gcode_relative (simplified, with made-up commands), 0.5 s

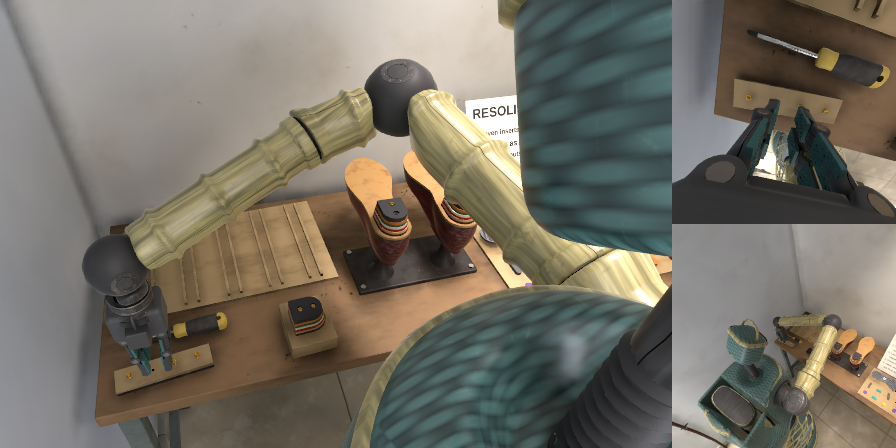R 550 271 74, 0 -2 -100, -14 -99 2, 23. Base. Camera 2 204 822, 66 -32 -67, -41 -91 3

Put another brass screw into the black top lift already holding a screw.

G91 G1 X-5.7 Y52.0 Z-20.3
